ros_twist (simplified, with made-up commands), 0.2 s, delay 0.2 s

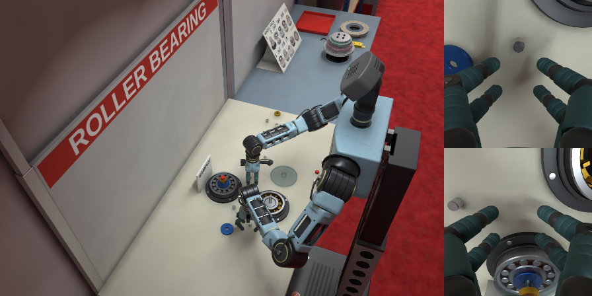R 452 -51 63, 0 0 -100, -32 95 0, 41, tips 19 -28 130, 19 29 131, -19 29 131, -19 -31 131. L 377 187 53, 0 0 -100, -97 -25 0, 39, tips 19 28 131, 19 -27 131, -19 -27 131, -19 27 131. Base. Camera 49 1047 1499, 31 -62 -72, -92 -40 -5

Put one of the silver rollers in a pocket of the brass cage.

right_twist: {linear: {x: 0.056, y: -0.037, z: -0.027}, angular: {x: 0.00, y: -0.03, z: 0.71}}
right_gripper: {position: 0.044}
right_thumb: {thumb_x: 0.000, thumb_y: 0.000, thumb_z: 0.000}
right_index: {index_x: 0.000, index_y: 0.000, index_z: 0.000}
right_middle: {middle_x: 0.000, middle_y: 0.000, middle_z: 0.000}
right_ring: {ring_x: 0.000, ring_y: 0.000, ring_z: 0.000}
left_twist: {linear: {x: 0.000, y: 0.000, z: 0.000}, angular: {x: 0.00, y: 0.00, z: 0.00}}
left_gripper: {position: 0.043}
left_thumb: {thumb_x: 0.000, thumb_y: 0.000, thumb_z: 0.000}
left_index: {index_x: 0.000, index_y: 0.000, index_z: 0.000}
left_middle: {middle_x: 0.000, middle_y: 0.000, middle_z: 0.000}
left_ring: {ring_x: 0.000, ring_y: 0.000, ring_z: 0.000}
cmd_vel: {linear: {x: 0.000, y: 0.000}, angular: {z: 0.00}}
